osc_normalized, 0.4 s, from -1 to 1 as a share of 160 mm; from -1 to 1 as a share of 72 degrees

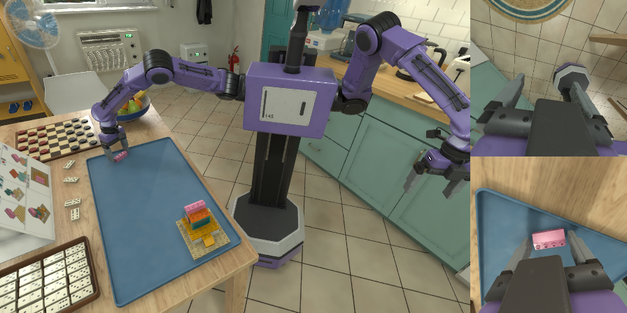R 242 -710 30, 0 0 -100, -96 28 0, 75. L 443 407 241, 0 0 -100, 0 -100 0, 94. Base. Camera 1012 -56 720, -78 -12 -62, -18 98 3

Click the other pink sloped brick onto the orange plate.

[0.003, -0.003, -0.006, -0.002, -0.005, -0.001, -0.05, 0.000, 0.000, 0.000, 0.000, 0.000, 0.000, -1.00, 0.000, 0.000, 0.000]
